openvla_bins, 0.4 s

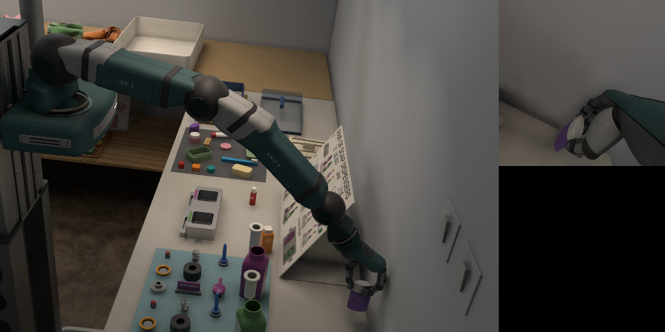R 267 286 1369, -9 84 53, 95 23 -21, 28, tips 14 20 124, 22 73 125, 4 53 124. Base. Camera 1026, 10 -86 -51

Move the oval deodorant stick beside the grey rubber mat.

128 127 127 128 128 128 34 128 129 128 128 128 128 128 128 128 128 128 128
